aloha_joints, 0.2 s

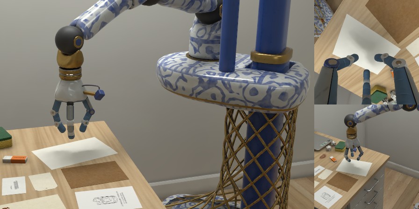R joints -75 68 0 47 -1 64 14, 225 612 828, 1 0 -100, 49 87 0, 45, tips 0 -31 146, 26 15 147, -26 15 147. Torso joints 539. Camera -562 1726 1362, 41 -86 -32, -90 -44 2
[-1.307, 1.195, 0.007, 0.826, -0.013, 1.119, 0.253, 0.31, 0.000, -0.031, 0.146, 0.026, 0.015, 0.147, -0.026, 0.015, 0.147, 0.539]

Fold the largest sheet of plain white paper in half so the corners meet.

[-1.308, 1.206, 0.008, 0.808, -0.013, 1.124, 0.255, 0.32, 0.000, -0.030, 0.147, 0.026, 0.015, 0.147, -0.026, 0.015, 0.147, 0.539]
